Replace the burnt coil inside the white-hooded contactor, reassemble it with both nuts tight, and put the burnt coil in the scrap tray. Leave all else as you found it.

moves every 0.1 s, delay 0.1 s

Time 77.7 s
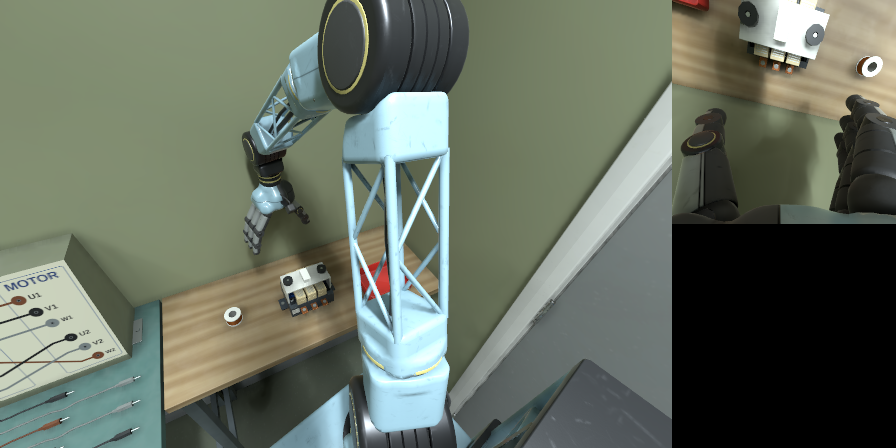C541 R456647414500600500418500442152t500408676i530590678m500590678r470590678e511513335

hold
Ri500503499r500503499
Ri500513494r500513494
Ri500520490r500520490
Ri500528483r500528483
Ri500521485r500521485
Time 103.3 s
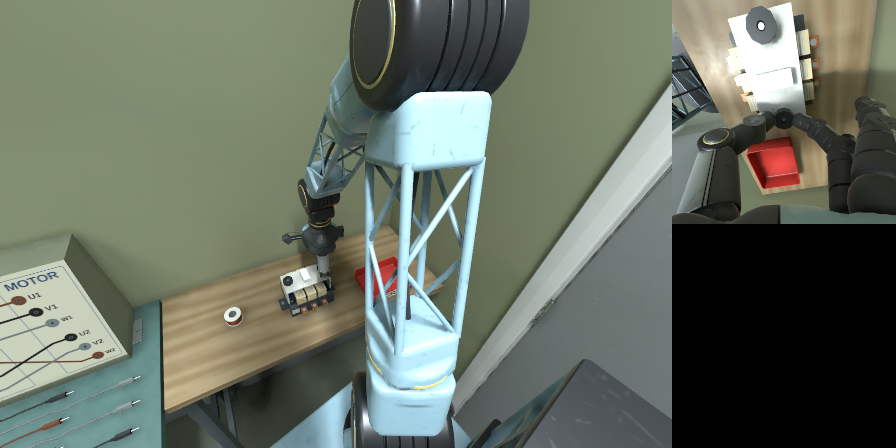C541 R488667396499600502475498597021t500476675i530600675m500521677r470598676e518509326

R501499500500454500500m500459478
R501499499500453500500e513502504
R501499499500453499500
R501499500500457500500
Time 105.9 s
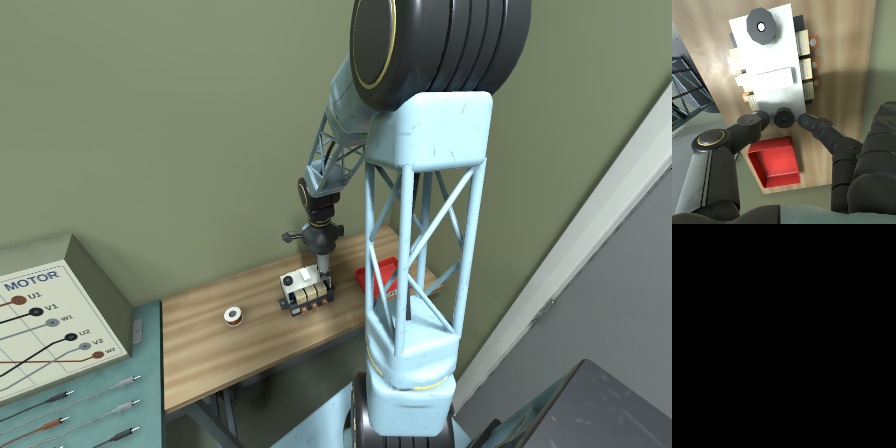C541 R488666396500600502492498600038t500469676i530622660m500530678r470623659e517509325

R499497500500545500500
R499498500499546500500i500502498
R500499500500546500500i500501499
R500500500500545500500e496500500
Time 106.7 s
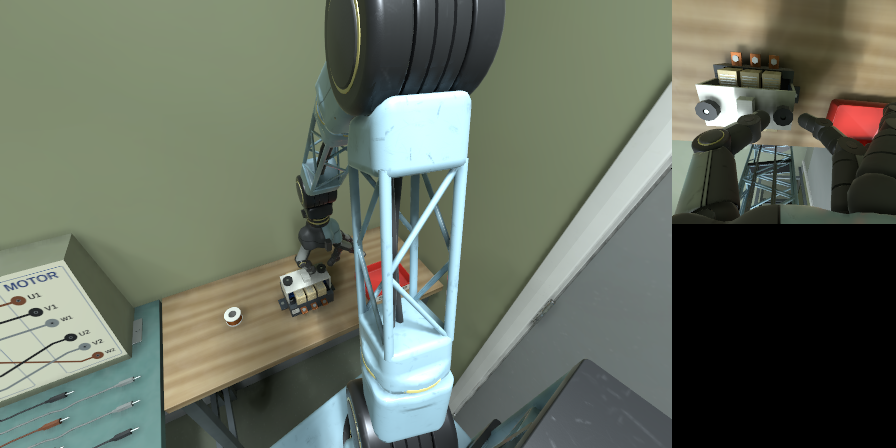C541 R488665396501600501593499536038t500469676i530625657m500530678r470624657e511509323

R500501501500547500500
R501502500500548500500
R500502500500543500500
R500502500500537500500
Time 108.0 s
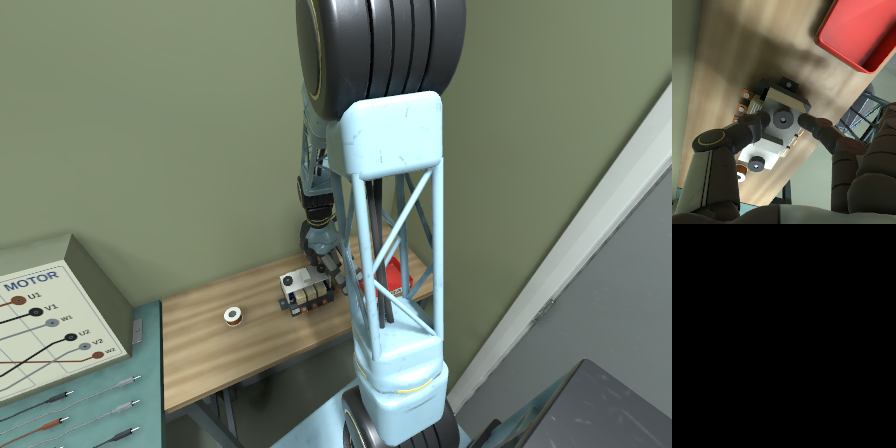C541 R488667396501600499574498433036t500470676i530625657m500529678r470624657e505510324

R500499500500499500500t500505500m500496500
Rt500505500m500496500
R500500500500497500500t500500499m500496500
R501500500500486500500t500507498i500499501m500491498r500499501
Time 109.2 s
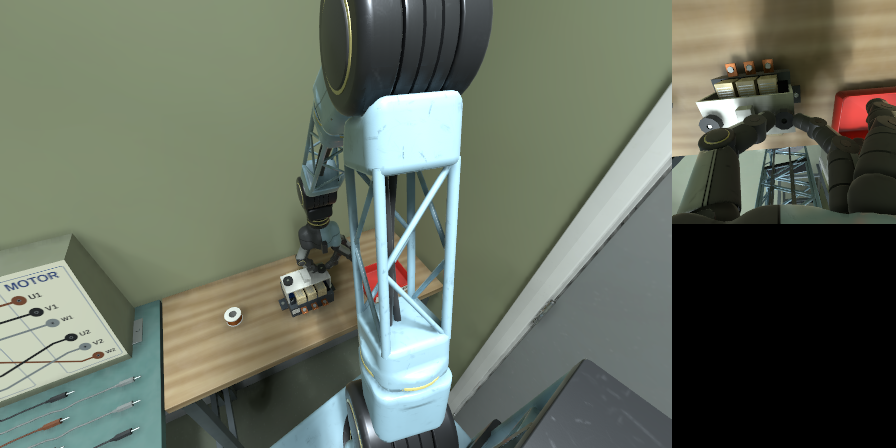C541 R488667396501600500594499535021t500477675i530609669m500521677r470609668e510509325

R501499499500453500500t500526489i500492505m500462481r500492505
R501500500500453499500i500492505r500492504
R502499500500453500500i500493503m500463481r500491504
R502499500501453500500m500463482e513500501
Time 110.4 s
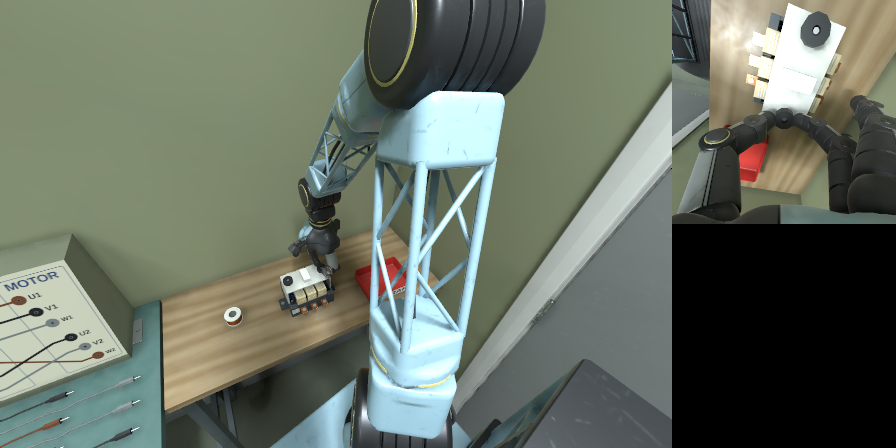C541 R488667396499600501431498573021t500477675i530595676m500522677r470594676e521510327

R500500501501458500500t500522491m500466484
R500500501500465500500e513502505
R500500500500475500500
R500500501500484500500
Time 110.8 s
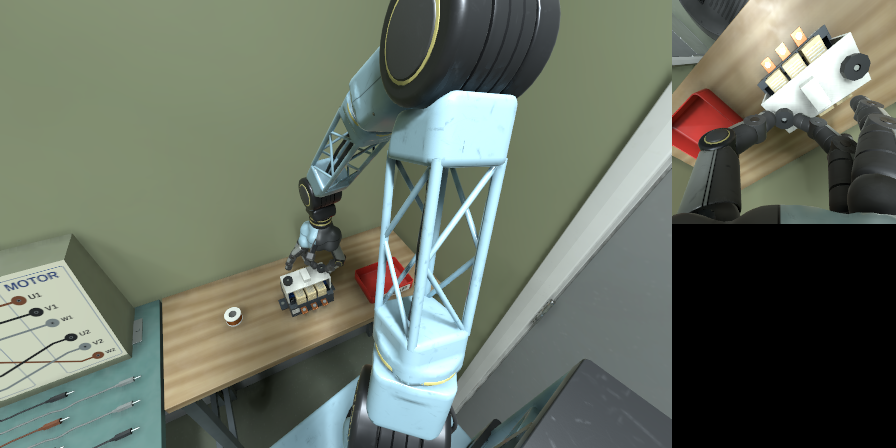C541 R488667396498600500403498526022t500477675i530595676m500522677r470594676e526510329

R500500500500492500500
hold
hold
hold
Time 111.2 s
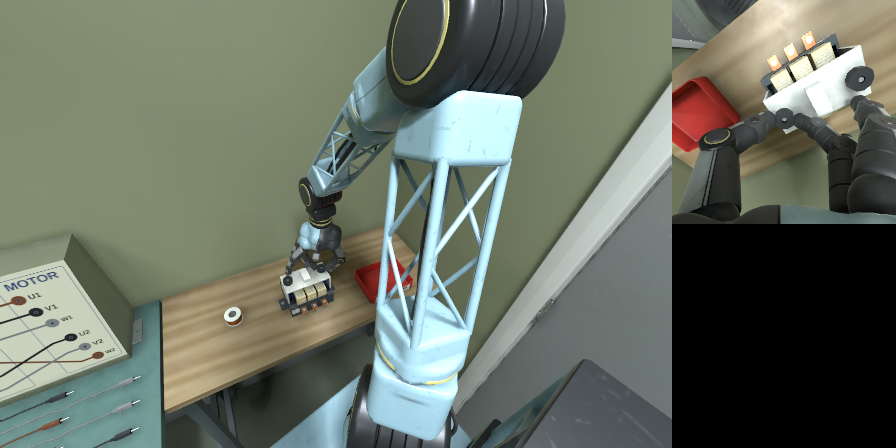C541 R488667396498600500401498516022t500477675i530595676m500522677r470594676e528511330

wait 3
R500501501
hold
hold
Rt500518493m500472488
R500500500500501500500t500507498m500489497
Rt500499500m500500501
R500501500500502500500m500501500
R500501500500505500500t500499500
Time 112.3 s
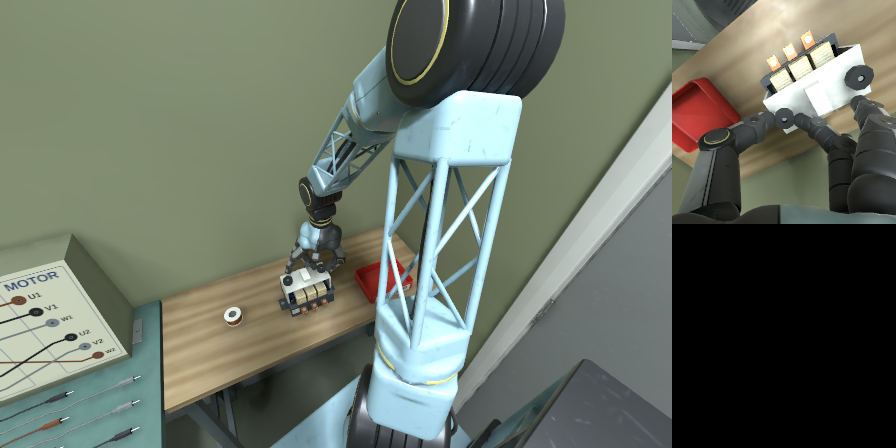C541 R488667396498600500401498517025t500476675i530595676m500524678r470594676e527511330

R500500500500512500500m500500499
R499499500500525500500t500498500i500502499m500501500r500502499
R499499500500539500500t500494500i500510495m500505500r500510495
R499500500500546500500t500493500i500519490m500506500r500520489
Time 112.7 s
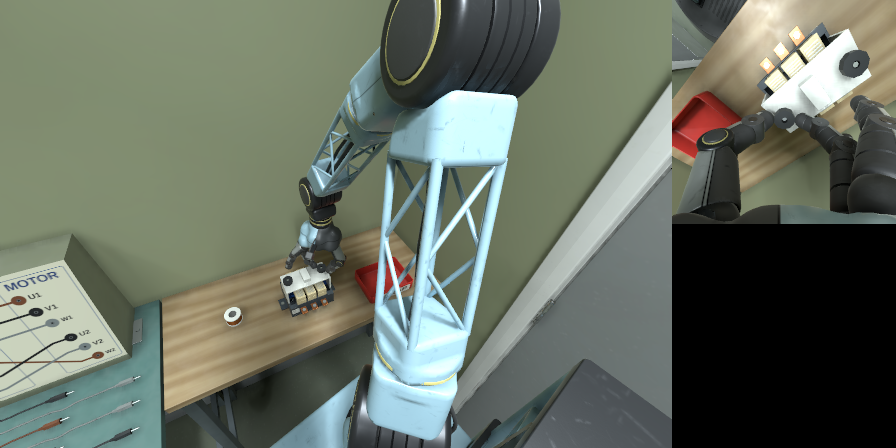C541 R488667396498600500409498540029t500474676i530596676m500526678r470595676e526511329

R500500500500548500500t500494500i500519488m500504500r500518490
R500500500500548500500t500497500i500515490m500501500r500514491
R500499500500547500500i500506495r500512491
R500499500500546500500i500507494r500509493
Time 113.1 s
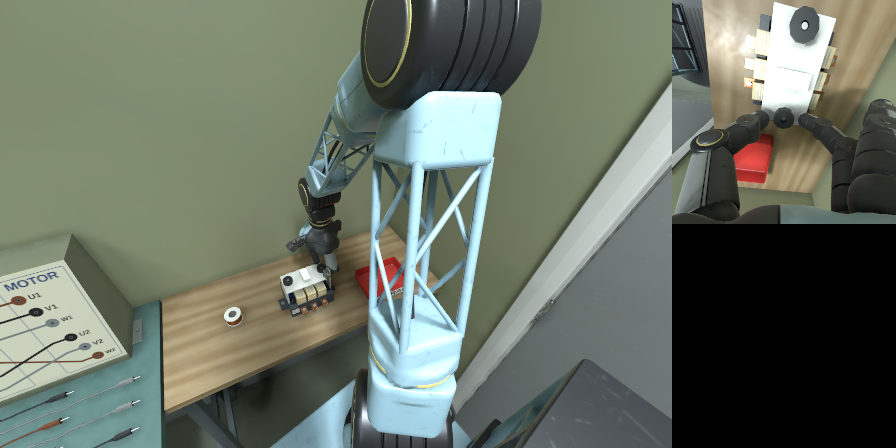C541 R488667396499600501453498588039t500468676i530615665m500530678r470616664e520510327

R500499500500546500500t500501500i500505496r500507495
R500498500500546500500i500505496e494499497
R500497500500545500500i500505496r500501499
R501497500500545500500i500505496
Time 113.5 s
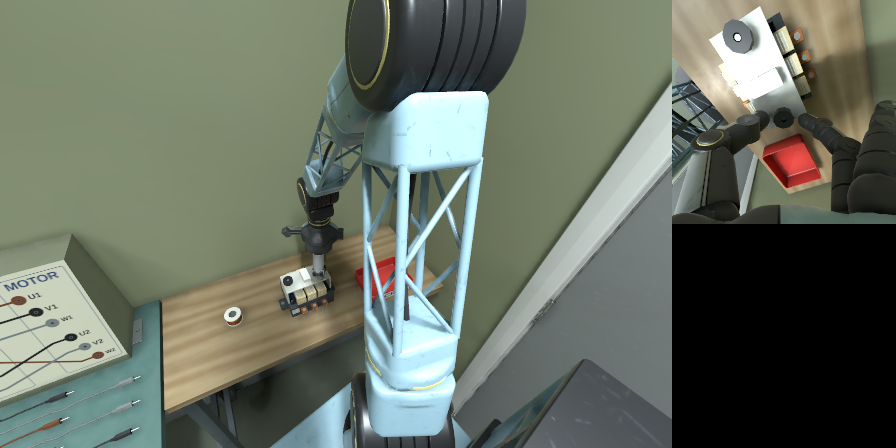C541 R488666396500600502516498599038t500468676i530620661m500530678r470624658e517509325

R500498500500546500500i500504496r500502498
R499499500500546500500
R499500500500545501500i500504497
R500500500500546501500i500505496
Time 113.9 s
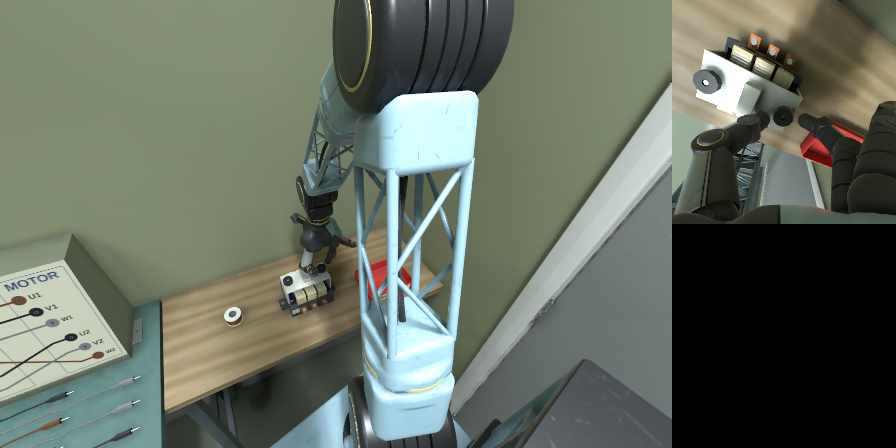C541 R488665396501600501572498570038t500468676i530621660m500530678r470623659e513509324

R500500500499547500500i500503497
R500500500499547500500
R499501500500547500500i500501499
R500501500500547500500
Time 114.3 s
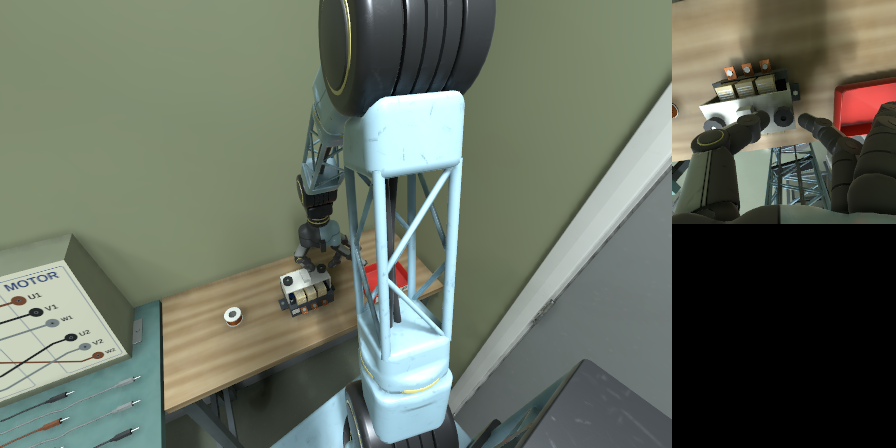C541 R488666396501600500599499512038t500468676i530622659m500530678r470623659e510509324

R500501500500548500500e495501501
R500502501500548500500
R501503500500547500500i500502498
R500502500499541500500
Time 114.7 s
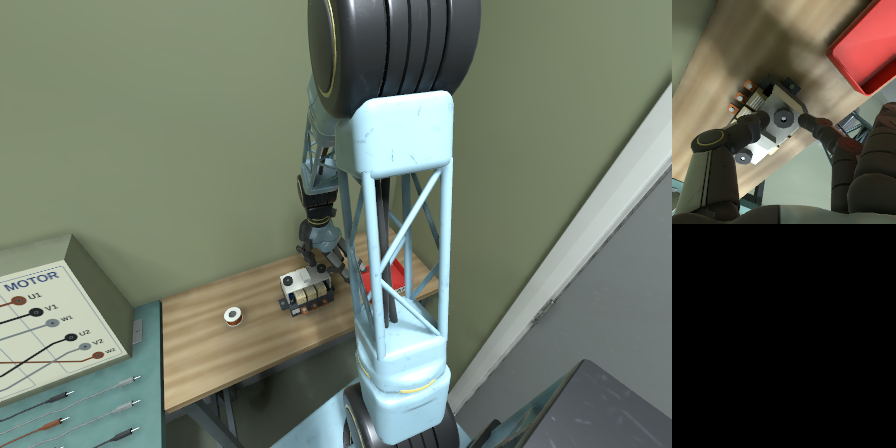C541 R488666396501600499585499447038t500468676i530624658m500530678r470623659e507509324

R500501500499534500500
R500501500500524500500
R500501500500515500500
hold
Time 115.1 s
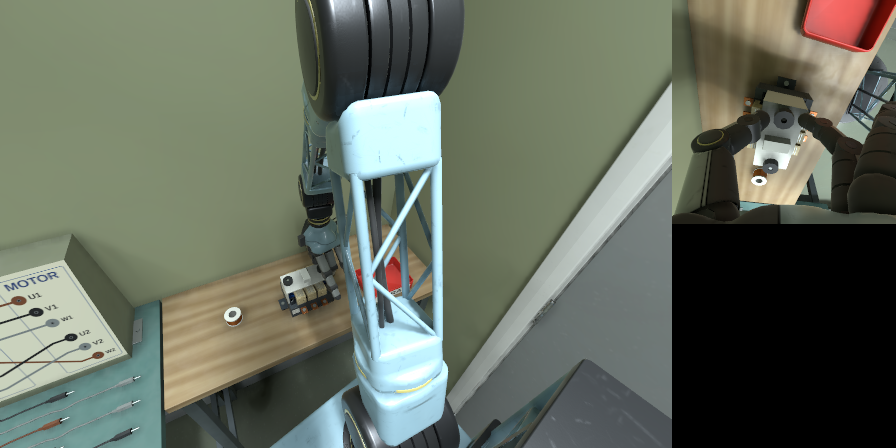C541 R488667396501600498555498416038t500468676i530623659m500530678r470623659e505510324

R500500500500502500500
hold
hold
hold
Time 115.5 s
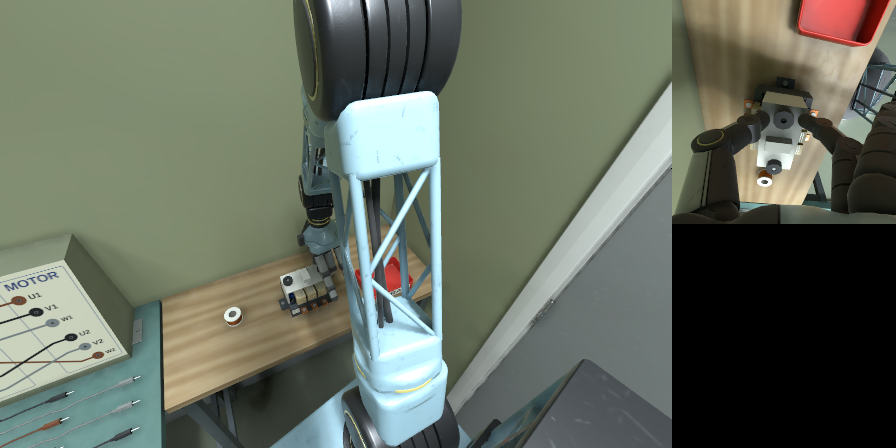C541 R488667396501600498552498414038t500468676i530623659m500530678r470623659e505510324

R500500500500499500500t500503500i500502498m500496500r500502498
Rt500505500m500495500
Rm500495500
R500500499500499500500t500504500m500495500
Rt500504500m500495500
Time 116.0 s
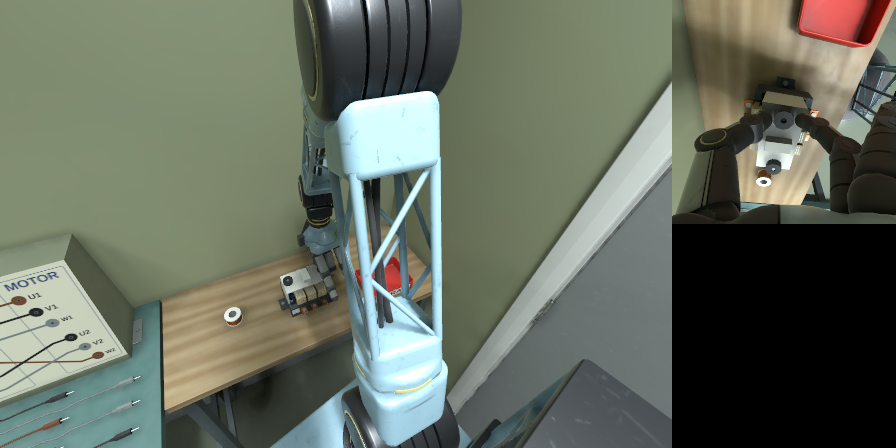C541 R488667396501600498552498415029t500472676i530622659m500525678r470622659e505510324

R500500500500497500500t500500501m500499500
R500500500500486499500t500514495i500501499m500479491r500501499
R500500500500473499500t500527488i500497502m500460479r500497502
R500500500500462500500t500533484i500493506m500453472r500493505
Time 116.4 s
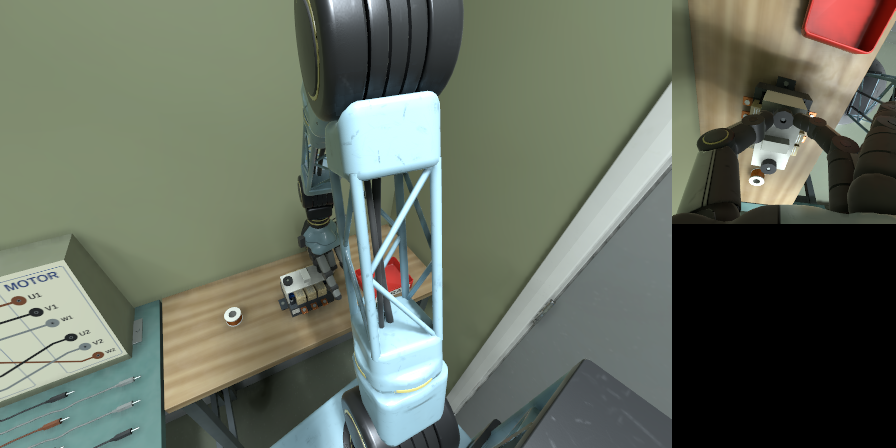C541 R488667395501600498563498422023t500475676i530621660m500521677r470621660e505510324

R500499500500456500500t500529486i500492506m500457476r500492506
R500499500500453500500t500529486i500494504r500495504
R500499499501452500500t500528487i500495503m500458477r500498501
R500498499500452500500i500493504m500459478
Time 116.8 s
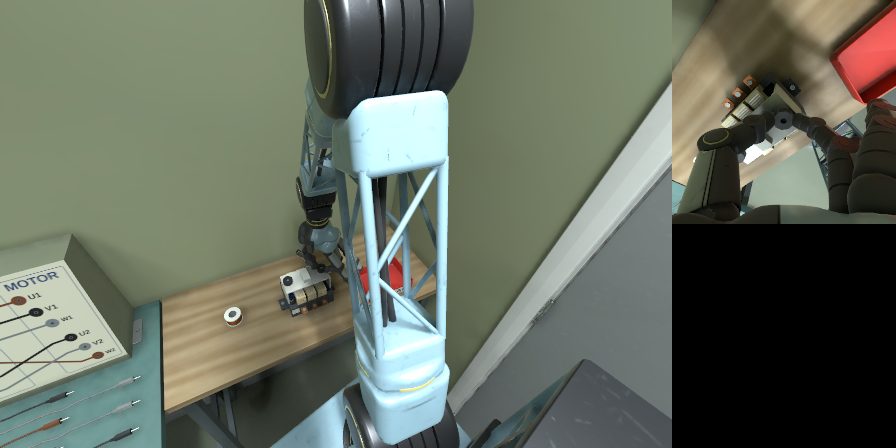C541 R488667396502600499596498472021t500476675i530611668m500520677r470609670e507510325

R500498499500452500500i500492505e512499500
R500499499500452500500t500528488i500492505r500502498
R500498499500452500500t500527488i500493504
R500499499500453500500
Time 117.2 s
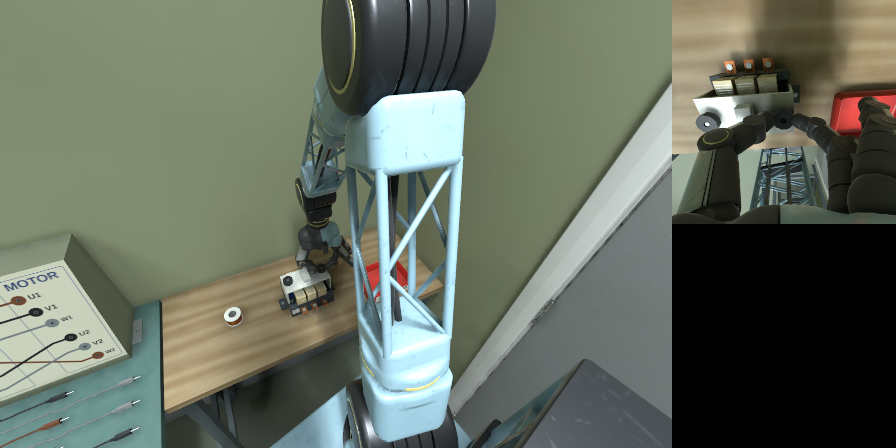C541 R488667396502600501592498538021t500476675i530602673m500520677r470603674e511509325

R500499499500453500500t500526489i500498501m500460479
R500498499500452500500i500498500
R500499499500452500500m500461480
R500499499499454500500t500525489i500498501
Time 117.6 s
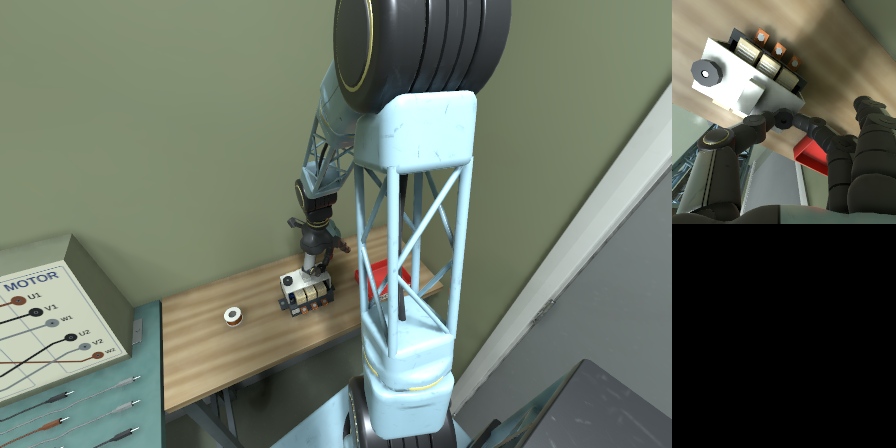C541 R488667396502600502549498587021t500477675i530598675m500521677r470602674e514509325

R500499499499455500500i500497501m500462480
R500499499500454500500
R501499499500454500500t500523490m500463481e514500502
R501499499500454500500
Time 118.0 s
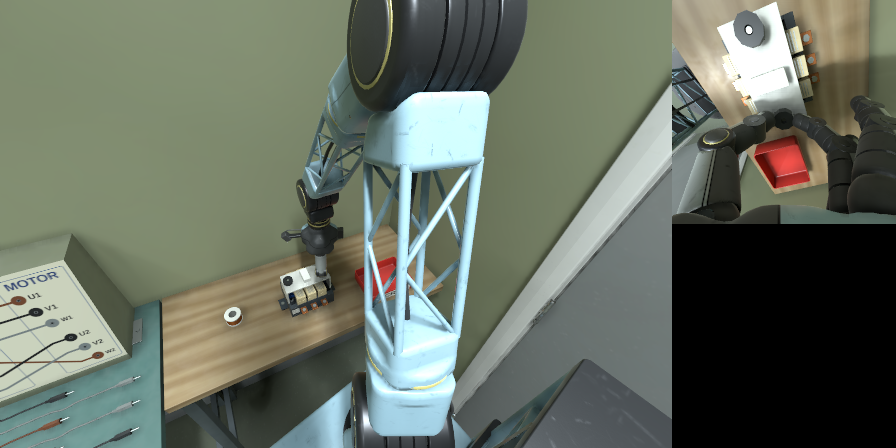C541 R488667396500600502487498599021t500477675i530595676m500521677r470602674e517509326

R500499499499453500500
R500499499499453500500
R500499499500453500500
R501499499500454500500
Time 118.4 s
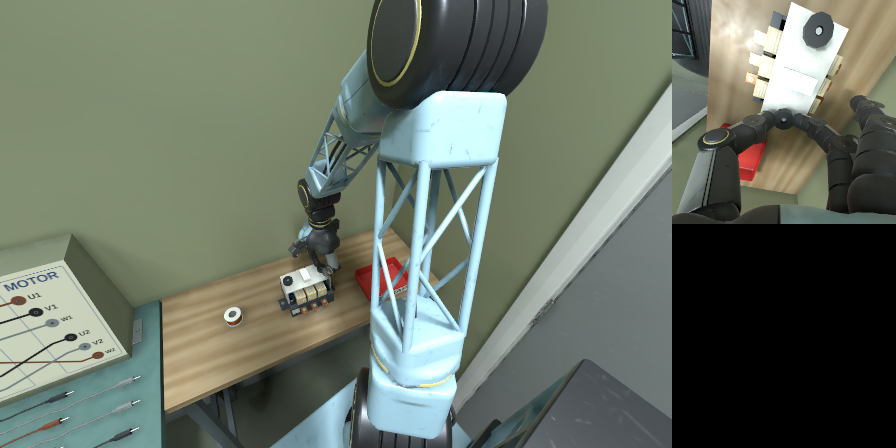C541 R488667396499600501429498571021t500477675i530595676m500521677r470602674e522510327

R501499499500459500500
R500499499499466499500
R500499499500477499500
R500499499500486500500
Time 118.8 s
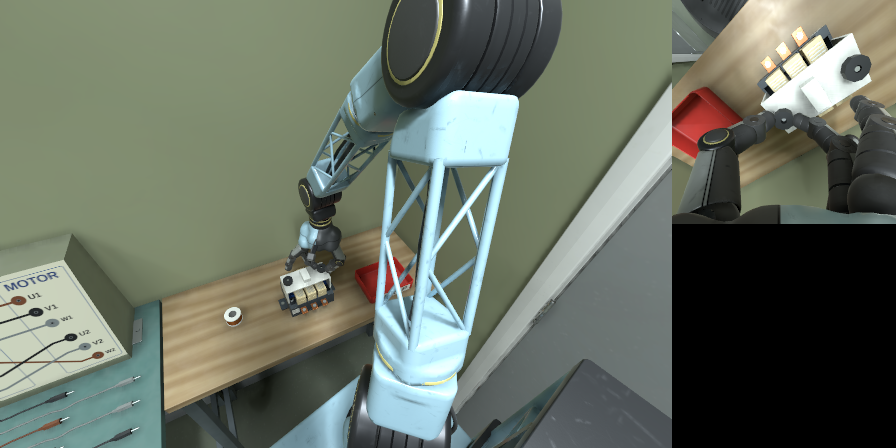C541 R488667396498600500403498524021t500476675i530595676m500521677r470602674e526511329

R500499499500494500500
hold
hold
Rt500517494m500473489r500504497
Rt500505499m500492498r500502499
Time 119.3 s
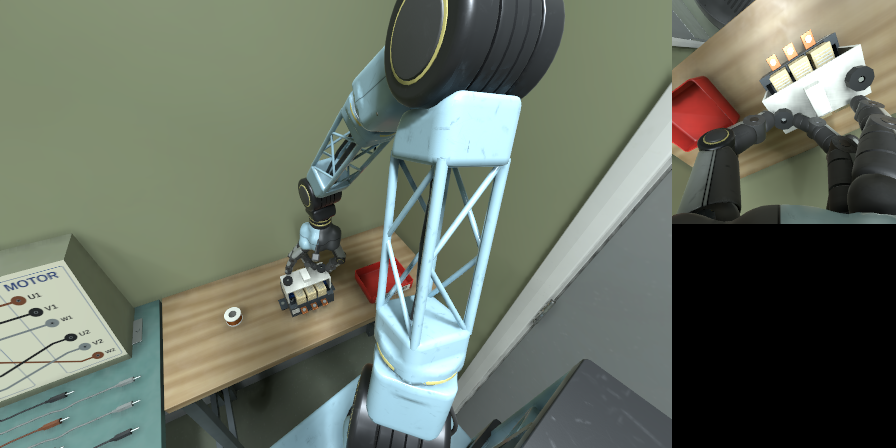C541 R488667396498600501401498516021t500476675i530595676m500521677r470601674e527511329

Rt500499500m500500501r500501500
R501499499500502500500m500501500
R500499499500506500500t500500499
R500499500500513500500t500500499m500500499
R500500500500526500500t500496500i500506498m500503499r500504497
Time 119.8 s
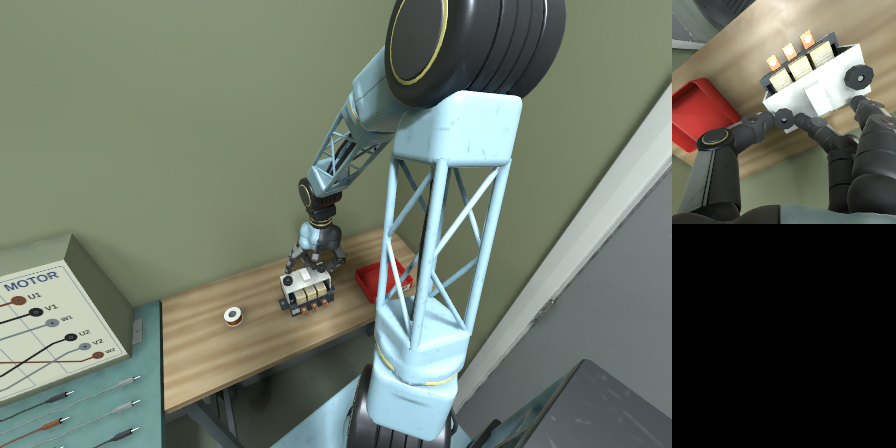C541 R488667395498600501402498519026t500475675i530595676m500524678r470602674e527511329

R500500500500540500500t500493500i500514493m500506499r500511493
R500500500500547500500t500493501i500517491m500506500r500516489e491498496
R500500500500547500500t500497500i500516490r500516488
R500500500499546501500i500515489m500501500r500511491
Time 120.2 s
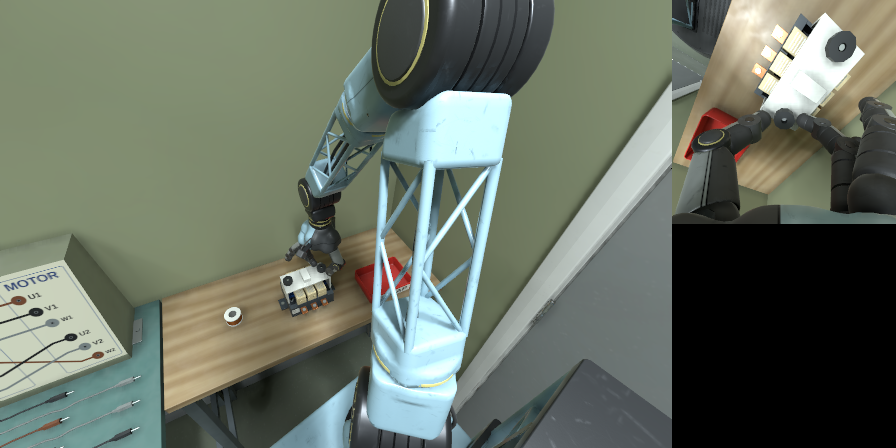C541 R488666396499600502422498562036t500469675i530607670m500529678r470612668e523510328

R500500499500546501500i500511491r500505496
R500499500500547500500i500508493r500505496
R500499500500547500500r500505496
R499498500500546500500t500500501r500504496
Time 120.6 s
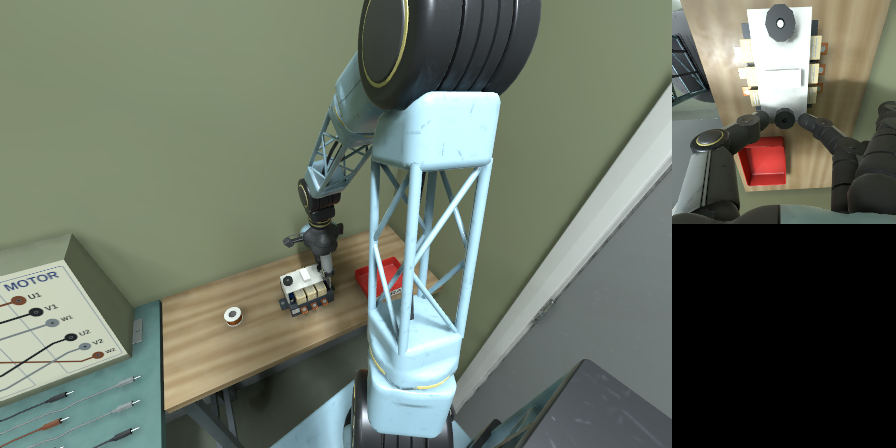C541 R488667395499600502476498597038t500468675i530622659m500530678r470621661e519509326

R500497499500546500500i500501499
R500497500500546500500
R500498500500546500500
R500499500500546500500
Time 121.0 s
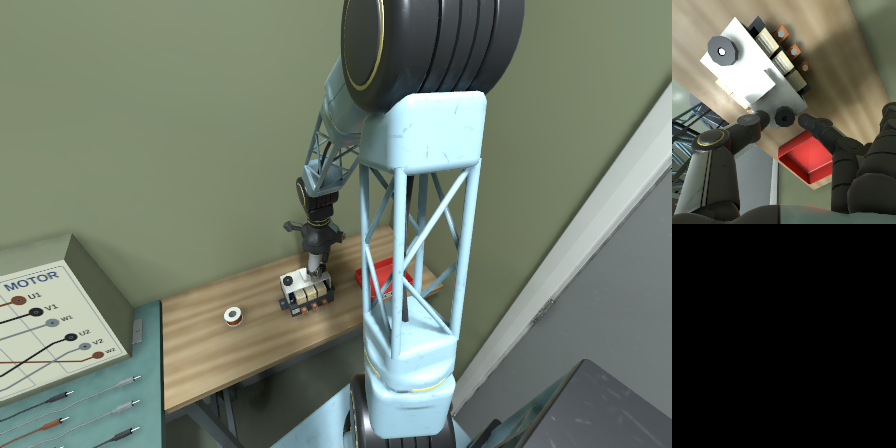C541 R488666396501600502539498592038t500468676i530624657m500530678r470624657e515509324

R500499500500546500500
R500500500500546501500e496500501
R500500501500547501500
R500500501500547500500
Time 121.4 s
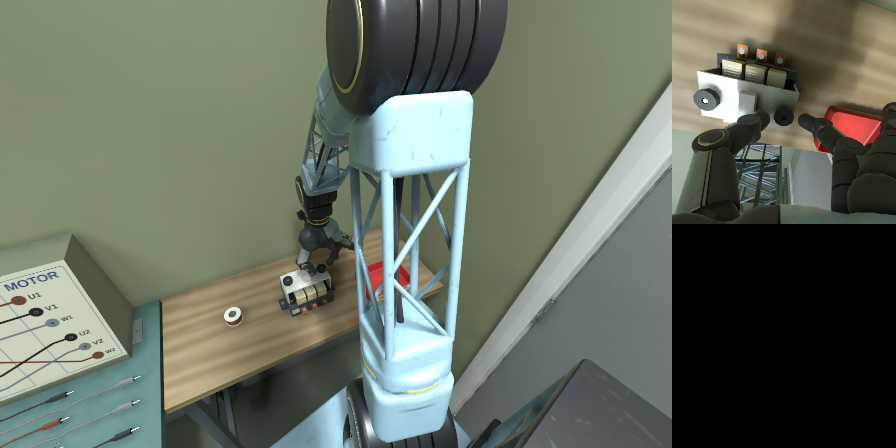C541 R488665395501600501587498550038t500468676i530624657m500530678r470625657e512509323

R499500500500546500500
R499501500500546500500
R501502500500547500500
R500502500500548500500
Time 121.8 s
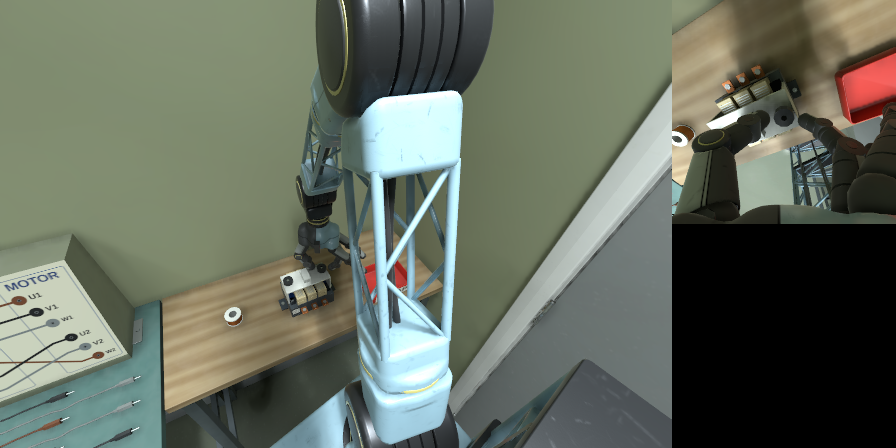C541 R488666395502600500599498487038t500468676i530624657m500530678r470625657e509509323

R500503500500544500500
R500502500500538500500
R500502500500528500500
R500501500500518500500e501501501
